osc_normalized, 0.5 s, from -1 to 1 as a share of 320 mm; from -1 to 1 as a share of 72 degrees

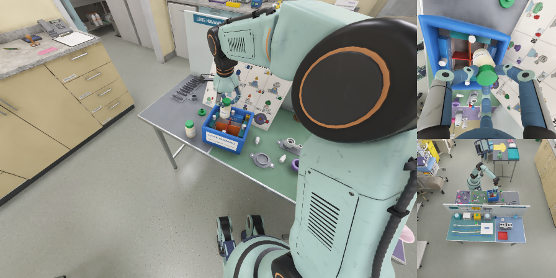R 531 105 192, 16 -15 -98, 70 -68 21, 33, tips 0 -24 146, 21 12 145, -22 12 145. Base. Head -3 55. Camera 52 207 593, 57 -3 -82, -5 -100 0

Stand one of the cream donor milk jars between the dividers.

[-0.008, 0.006, -0.124, 0.000, 0.000, 0.000, 0.74, 0.000, 0.000, 0.000, 0.000, 0.000, 0.000, 0.000, 0.000, 0.000, 0.000, 0.000, 0.000, 0.000, 0.000]
